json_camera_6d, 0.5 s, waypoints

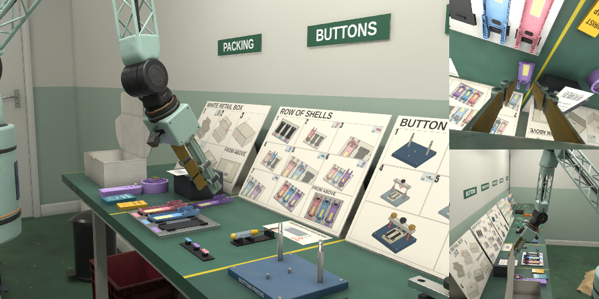R -51 90 1277, 42 78 47, -64 -11 76, 53. Camera 1142, 0 -99 -15
{"arm": {"position": [-0.051, 0.090, 1.277], "rotation": [-0.645, 0.619, -0.448, -0.636, -0.111, 0.763], "gripper": 0.053}}

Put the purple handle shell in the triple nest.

{"arm": {"position": [-0.051, 0.091, 1.278], "rotation": [-0.645, 0.619, -0.448, -0.636, -0.111, 0.764], "gripper": 0.049}}
